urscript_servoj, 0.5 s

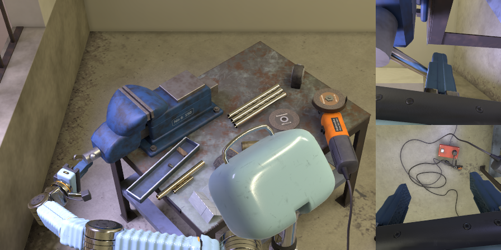R joints -47 32 -9 55 -11 106 37, 450 21 775, 0 0 -100, 0 100 0, 94. L joints -38 -67 -113 59 35 65 -30, 4 835 449, 91 39 -13, -15 1 -99, 0. Torso joints 133. Camera -528 -398 1916, 42 56 -72, 76 -65 -6
servoj([-0.8159, 0.5609, -0.1500, 0.9625, -0.1964, 1.8423, 0.6470]) # right
rq_move(0) # right
servoj([-0.6653, -1.1762, -1.9755, 1.0344, 0.6097, 1.1378, -0.5197]) # left
rq_move(255) # left
set_torso([0.133])

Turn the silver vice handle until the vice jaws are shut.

servoj([-0.8142, 0.5606, -0.1503, 0.9583, -0.1960, 1.8460, 0.6450]) # right
servoj([-0.6588, -1.0050, -1.9324, 0.9516, 0.6416, 1.1780, -0.3193]) # left
set_torso([0.132])
